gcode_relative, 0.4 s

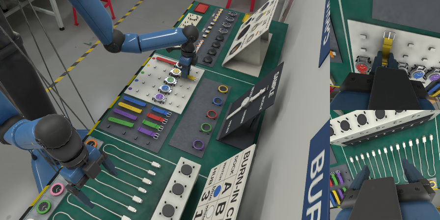R 528 -226 191, 38 -1 -92, -2 -100 0, 94. L 466 468 24, 0 0 -100, 7 -100 0, 19. Camera 796 -383 858, -29 56 -78, 88 48 2

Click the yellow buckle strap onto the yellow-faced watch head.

T1 G91 G1 X-0.7 Y-0.5 Z0.0
T2 G91 G1 X-0.6 Y-0.5 Z0.1 A0.0 B0.0 C0.0 S0.0
